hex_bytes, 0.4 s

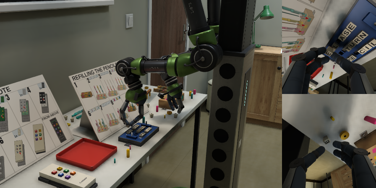R 182 557 1457, 18 94 29, -49 -17 86, 18, tips 0 -18 146, 12 17 147, -12 17 147. L -47 534 1237, -26 94 -21, 97 25 -5, 5, tips 0 12 145, 12 -15 147, -12 -5 145. Base. Camera 604, 0 31 95, 100 -1 0

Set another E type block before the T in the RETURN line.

7FB7FD800800800800DB18008008008008008008008008007A890F8227CC79282AFFF800800800800800800800800800800800800
